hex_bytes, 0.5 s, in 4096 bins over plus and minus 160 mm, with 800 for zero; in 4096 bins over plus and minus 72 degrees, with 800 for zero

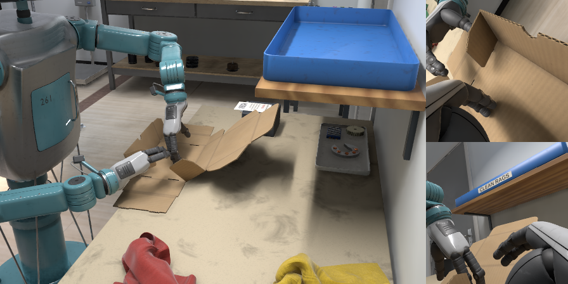R -169 561 1065, 34 34 88, 83 -54 -11, 72, tips 15 3 125, 21 89 126, 4 90 125. L -94 588 1192, 31 92 21, 22 -29 93, 96, tips 15 12 123, 21 -107 123, 4 -106 126. Base. Camera 621, 0 43 90, 100 1 0

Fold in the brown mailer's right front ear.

83E74578578F7AF82344A7FE8037F380080080080080080080080080080080080000080080080080380F80B800800800800800800
